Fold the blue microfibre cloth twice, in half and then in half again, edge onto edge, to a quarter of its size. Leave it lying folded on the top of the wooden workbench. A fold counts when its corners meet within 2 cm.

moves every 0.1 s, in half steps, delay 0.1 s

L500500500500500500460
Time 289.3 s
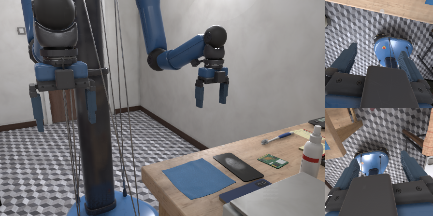C517 R448549378500600500412500452094e411515445 L542564467500600500412500452094e495530526

L500500481499500498460
L499502450499500496460
L493502416497500497500
L489500390496498495500
L479498379496498493460
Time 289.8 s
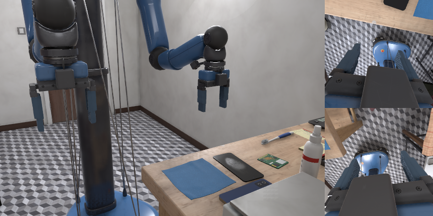C517 R448549378500600500412500452094e412515445 L541564450503600499412502452066e498527516

L470496377494500494462
L461492382492500496500
R499498503 L452488387492500496500
L442484390492500496500
L435482394492500496500
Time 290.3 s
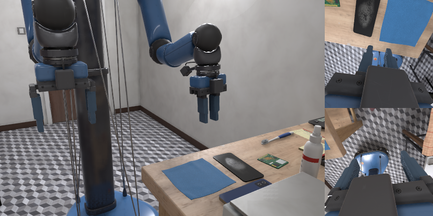C517 R448549378500600500412500452094e412515445 L531562421508600494413504451028e499520499

L428482399491500497500
L423480402491500497500
L426480418493500498500
L437480438493502498500
L459486463
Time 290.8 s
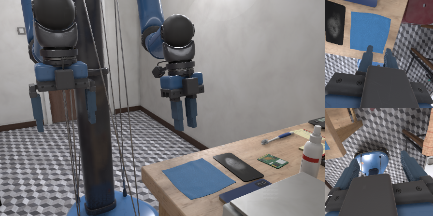C517 R447549378500600500412500452094e411515445 L512558395511599488413503451028e492508482

L483494486
hold
L503500501
hold
hold
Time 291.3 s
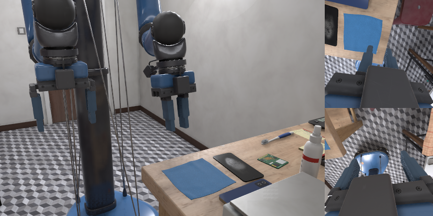C517 R448549378500600500412500452094e412515445 L508556392511598486413503452028e490505479

R500504500 L500502500
R500514500e500514500 L498514501e500516500
R498528501e500532500 L499528503e500532500
R500540500e500542500 L501542502e500542500
R500550500e499544503 L502550499e500542500
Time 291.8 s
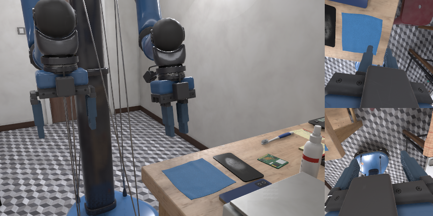C517 R447554378500600500412500452094e411519445 L508561392511598486412503452028e490509479

R500550500e499544503 L500550500e500542500
R500546500e499542503 L500546500e500542500
R500540500e500540500 L500540500e500540500
R501538502e500540500 L500536500e500540500
R501536502e500540500 L500534500e500540500
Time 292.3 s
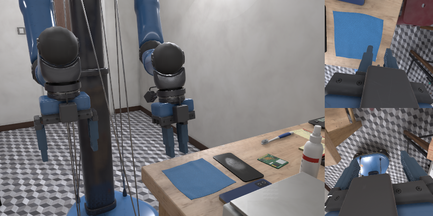C517 R448567378500600500412500452094e411530445 L508574392511598486412503452028e490520479

R500536500e500540500 L500538500e500542500
R500540500e500542500 L500542500e500542500
R500542500e500542500 L500542500e500542500
R500534500e500540500 L498532501e500542500
R500520500e501532497 L498520501e500534500
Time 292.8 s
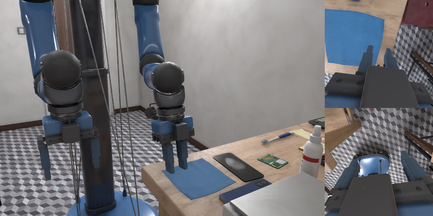C517 R448578378500600500412500452094e411542445 L508585392511598486413503452028e490532479

hold
L501500502
L501498502
hold
hold
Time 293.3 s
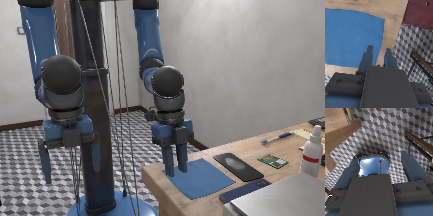C517 R448579378500600500412500452094e412546445 L508587392511598486412503452028e490536479

L498514507500498500500
L497526511
L499530509
L499530503
L500526500
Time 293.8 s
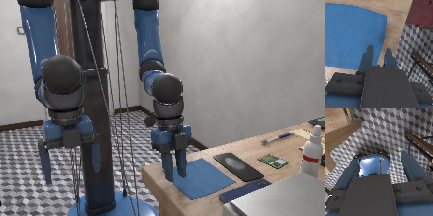C517 R448580378500600500412500452094e412546445 L508592394511598486413503451028e490538481

L500520500
L500510500
hold
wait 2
L501506502501500502494
R500500500 L503506503
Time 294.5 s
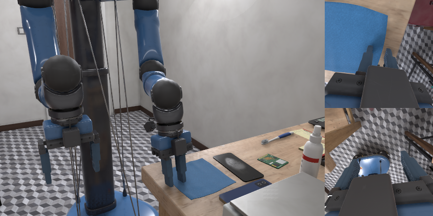C517 R448580378500600500412500452094e412546445 L508595393511598486413503451028e490538481

L506506505500500500500
L506504505
L506506505500500500494
L508506504
L506506505500500500495
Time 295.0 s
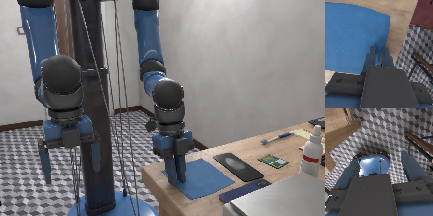C517 R448580378500600500412500452094e412546445 L509595394511598486413503451015e490538481

L506506506
L506506506500500500497
L506506505
R500500500 L503506503501500502497
hold
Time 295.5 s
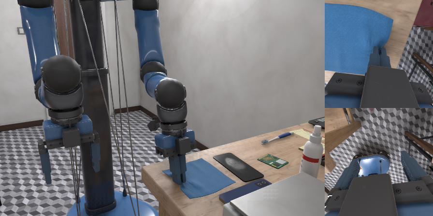C517 R448580378500600500412500452094e412546445 L510595395511598486413503451005e491539482

hold
L503492503496500508500
L504478505491500518500
L508468506485500526504
L513466508482500531500
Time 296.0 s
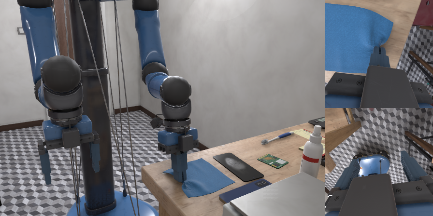C517 R447580378500600500412500452094e412546445 L511593395504598483413495451002e493540484

L521466512483500533500
L526466515482502531500
L531472520482502531500
L538476522482500531500
L543484524482500531500
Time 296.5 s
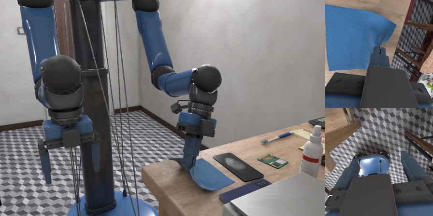C517 R448580378500600500412500452094e412546445 L517584399476591467419463455002e502544492

L546492527482500531500
L549504529484500530500
L549514529484500530500
L543528524486500528500
L536540520486500523500
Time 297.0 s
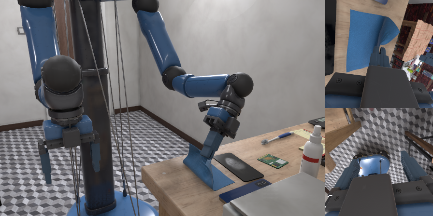C517 R448580378500600500412500452094e412546445 L530583406452574453434434463002e512545499

L523540514490500516500
L511534507494500508500
L501520502
L500506500
hold
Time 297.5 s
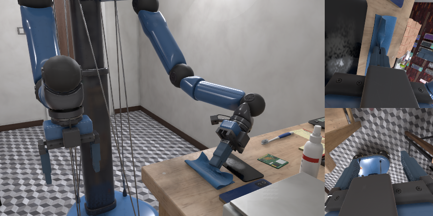C517 R448580378500600500412500452094e412546445 L535592409442563448444423469002e518543500

hold
L500496500500500500515
L500494500
L498494501
L498496501
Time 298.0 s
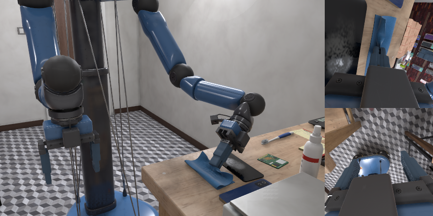C517 R448580378500600500412500452094e412546445 L535592409443563448444424469002e518543500

L500496500
L503494501
L513486507
L521478514499504498500
L519476515498520488500
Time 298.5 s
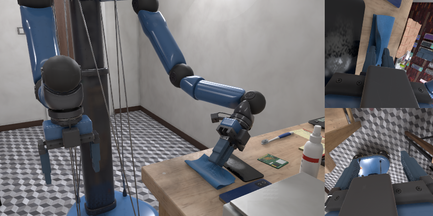C517 R448580378500600500412500452094e412546445 L536590410443563448444424469017e518543500

L509480514499540475500
L497484516498554467500
L487486519497560463500
L479488521496562461500
L471490522496564459500
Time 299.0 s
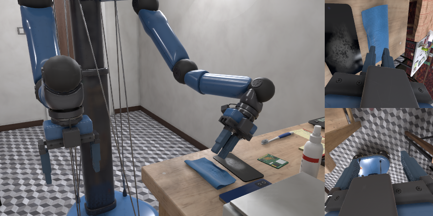C517 R448580378500600500412500452094e412546445 L538585414443576469421439497017e521538495

L465494523496562461500
L464500524498562461500
L463504522498562461500
L464504518496562461500
L469508516496562461500
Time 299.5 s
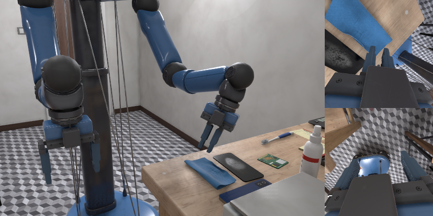C517 R448580378500600500412500452094e412546445 L529584420465594494418472549017e510542492

L475510514497560463500
L482510510498554467500
L491508505498544473500
L496506501499526484500
hold
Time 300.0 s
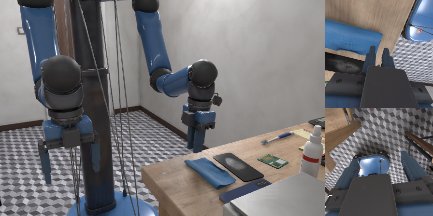C517 R447580378500600500412500452094e412546445 L523586423497600502449497586017e498548495

hold
hold
L504508499500500500524
L507518496500502500500
L505524496
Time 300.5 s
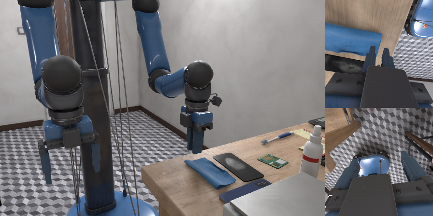C517 R448580378500600500412500452094e412546445 L523588423499600502453498588017e498548495

L502524499
L501524502
L499520503
L498516501
L498512501
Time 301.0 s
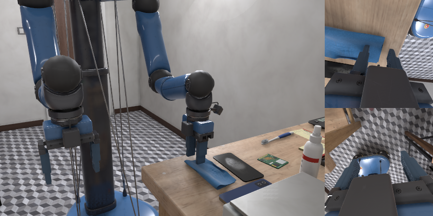C517 R448580378500600500412500452094e412546445 L524594423499600502453498588041e498548496

L498508501
L495506506
L490504514
L480504523
L473504534
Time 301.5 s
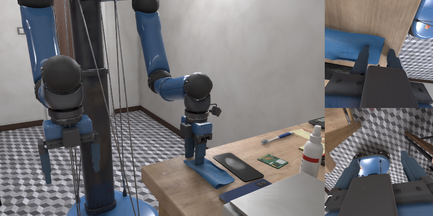C517 R448580378500600500412500452094e412546445 L523595424500600501453499588041e497549498

L469504541501498502500
L469504541
L470504539
L477504528
L485504519500500500500
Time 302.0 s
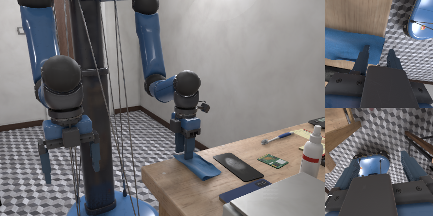C517 R447580378500600500412500452094e412546445 L516595433499600500453500588041e492555507

L491502511490500495500
L495502506477498486500
L500504500459498477500
L501504497444500469500
L505506494437500465500
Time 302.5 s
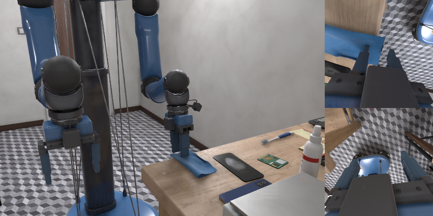C517 R448580378500600500412500452094e412546445 L514596435510598482453520586041e487560520

L506506492437500465500
L507504489437500465500
L508504487439500467500
L507504489449500472500
L503502491459500477500
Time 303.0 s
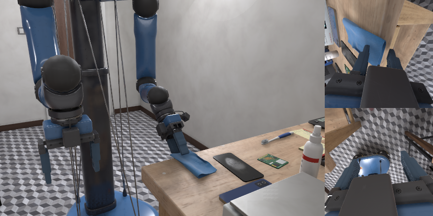C517 R448580378500600500412500452094e412546445 L515598433537565433469576557041e479564550

L500496494475502487500
L499490498
L500482500
L500478500
L500476500
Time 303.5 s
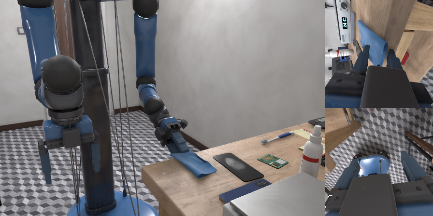C517 R448580378500600500412500452094e412546445 L516596432542547422478588541041e479563556

L500480500
L500488500
hold
hold
hold
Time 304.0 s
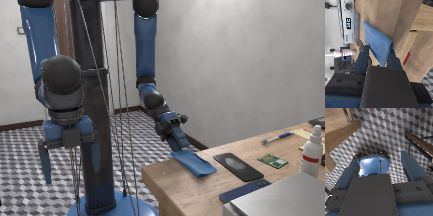C517 R448580378500600500412500452094e412546445 L516592431542547422478588541041e479563556

L500500500500500500460
hold
hold
hold
hold
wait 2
